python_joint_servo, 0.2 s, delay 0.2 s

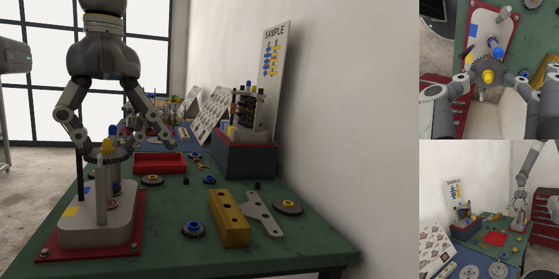R joints 56 24 17 133 -23 28 -34, 355 -246 172, 1 0 -100, 100 3 1, 51, tips 0 -37 176, 30 108 170, 0 38 178, -30 107 171. Torso joints 886. Base. Camera 356 -711 300, 37 89 -25, 93 -37 8
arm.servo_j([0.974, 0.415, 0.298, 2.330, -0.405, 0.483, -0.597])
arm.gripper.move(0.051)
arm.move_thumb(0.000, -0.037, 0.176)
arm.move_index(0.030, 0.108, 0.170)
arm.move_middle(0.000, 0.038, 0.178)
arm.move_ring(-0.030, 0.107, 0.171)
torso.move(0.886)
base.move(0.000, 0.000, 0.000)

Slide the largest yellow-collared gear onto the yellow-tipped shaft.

arm.servo_j([0.849, 0.605, 0.161, 2.314, -0.450, 0.267, -0.443])
arm.gripper.move(0.037)
arm.move_thumb(0.000, -0.024, 0.173)
arm.move_middle(0.000, 0.016, 0.172)
